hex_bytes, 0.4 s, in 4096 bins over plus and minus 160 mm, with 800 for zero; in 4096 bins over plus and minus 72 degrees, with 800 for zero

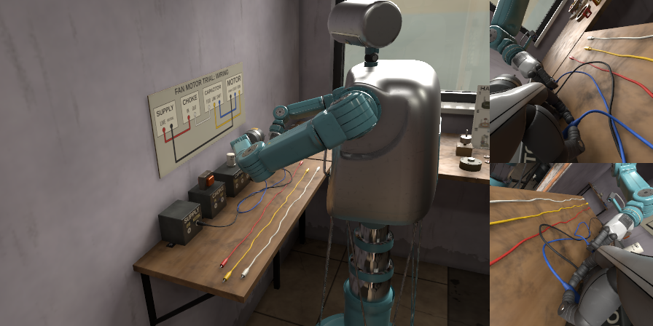R 81 668 1574, -16 99 0, -36 -6 -93, 1, tips 18 35 106, 19 56 108, 7 45 62. L 11 667 1430, -9 98 16, -49 9 -86, 0, tips 18 -35 106, 19 -57 108, 7 -45 62. Base. Camera 699, -2 38 92, 100 5 0

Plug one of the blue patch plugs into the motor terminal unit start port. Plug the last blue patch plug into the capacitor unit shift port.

79A7FE810804833803FF780080080080080080080080080079C80B81480682D801FFF800800800800800800800800800800800800
